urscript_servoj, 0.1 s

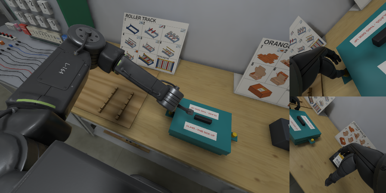R joints 46 121 -54 127 109 -37 -6, 355 -423 243, 0 0 -100, 97 25 0, 81, tips 13 -10 103, 18 89 104, 3 90 105, -11 90 102, -24 88 86. L joints 93 24 -118 114 42 -70 106, 479 37 74, -1 0 -100, -100 1 1, 25, tips 13 -21 105, 20 -59 105, 6 -58 105, -8 -34 55, -18 -32 50. Torso joints 721. Base. Head 23 52. Camera 119 28 585, 57 24 -79, 39 -92 0
servoj([0.8008, 2.1196, -0.9463, 2.2227, 1.9009, -0.6524, -0.1081]) # right
rq_move(0) # right
set_thumb([0.013, -0.010, 0.103]) # right
set_index([0.018, 0.089, 0.104]) # right
set_middle([0.003, 0.090, 0.105]) # right
set_ring([-0.011, 0.090, 0.102]) # right
set_little([-0.024, 0.088, 0.086]) # right
servoj([1.6207, 0.4226, -2.0634, 1.9878, 0.7303, -1.2195, 1.8588]) # left
rq_move(175) # left
set_thumb([0.013, -0.021, 0.105]) # left
set_index([0.020, -0.059, 0.105]) # left
set_middle([0.006, -0.058, 0.105]) # left
set_ring([-0.008, -0.034, 0.055]) # left
set_little([-0.018, -0.032, 0.050]) # left
set_torso([0.721])
set_base([0.000, 0.000, 0.0000])
set_head([0.3990, 0.9090])

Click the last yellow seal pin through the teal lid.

servoj([1.6267, 0.4283, -2.0623, 2.0351, 0.7124, -1.2577, 1.8885]) # left
rq_move(186) # left
set_thumb([0.016, -0.024, 0.105]) # left
set_middle([0.006, -0.059, 0.105]) # left
set_base([0.000, 0.000, -0.0002])
